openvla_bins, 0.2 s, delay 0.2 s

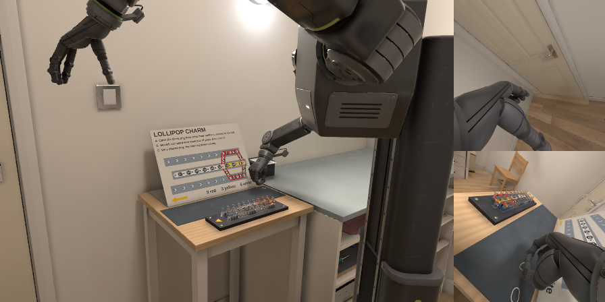R 138 144 1303, 4 98 18, -75 15 -64, 0, tips 15 35 92, 18 43 92, 6 37 54, -8 34 49, -18 34 44. L -281 -144 620, -1 97 23, 100 3 -7, 81, tips 13 10 103, 18 -89 104, 3 -89 105, -11 -90 102, -24 -88 86. Base. Camera 466, 1 -97 -23

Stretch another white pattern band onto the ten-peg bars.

128 128 128 128 128 128 0 128 128 128 128 128 128 128 128 128 128 129 127 128 128 128 128 128 128 128 128 128 255 128 128 128 128 128 128 128 128 128 128 128 128 128 128 128 128 128 128
